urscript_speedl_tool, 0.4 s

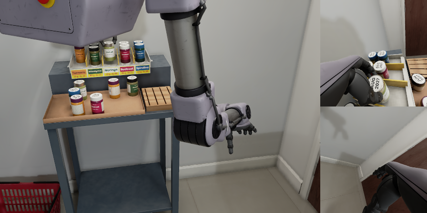R 284 624 924, 27 96 5, 55 -20 81, 96, tips 15 -12 123, 26 105 124, 5 106 125, -16 106 122, -40 102 103. L -258 355 1396, 16 97 -17, -73 0 -68, 43, tips 15 -17 125, 23 -75 126, 5 -75 125, -12 -43 56, -28 -40 51. Base. Camera 1365, -1 45 89, 100 2 0

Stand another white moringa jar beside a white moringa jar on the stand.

speedl(in_tool([0.000, 0.000, 0.000, 0.00, 0.00, 0.00]), a=5) # right
rq_move(0) # right
set_thumb([0.000, 0.000, 0.000]) # right
set_index([0.000, 0.000, 0.000]) # right
set_middle([0.000, 0.000, 0.000]) # right
set_ring([0.000, 0.000, 0.000]) # right
set_little([0.000, 0.000, 0.000]) # right
speedl(in_tool([-0.005, -0.003, 0.007, 0.00, 0.00, 0.01]), a=5) # left
rq_move(180) # left
set_thumb([0.000, 0.000, 0.000]) # left
set_index([0.000, 0.000, 0.000]) # left
set_middle([0.000, 0.000, 0.000]) # left
set_ring([0.000, 0.000, 0.000]) # left
set_little([0.000, 0.000, 0.000]) # left
set_base([0.000, 0.000, 0.000])
